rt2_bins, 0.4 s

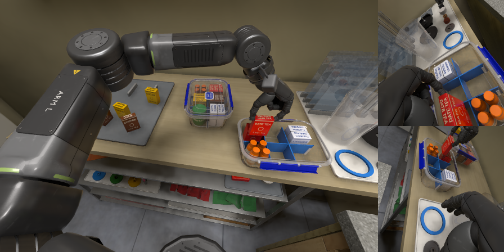R 460 -480 1021, 0 1 -100, 26 97 1, 96, tips 15 -12 123, 21 106 124, 4 106 125, -13 107 122, -28 104 102. L 502 -75 1005, 0 2 -100, -35 94 2, 38, tips 15 -4 124, 21 -71 125, 6 -43 74, -10 -40 66, -22 -39 60. Base. Head 19 43. Camera 111 25 1335, 63 25 -74, 33 -94 -3

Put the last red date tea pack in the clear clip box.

0 128 128 128 128 128 128 0 128 128 128 128 128 128 128 128 128 128 128 128 128 128 128 129 128 103 129 128 128 195 128 128 128 128 128 128 128 128 128 128 128 128 128 128 128 128 128 128 128 128
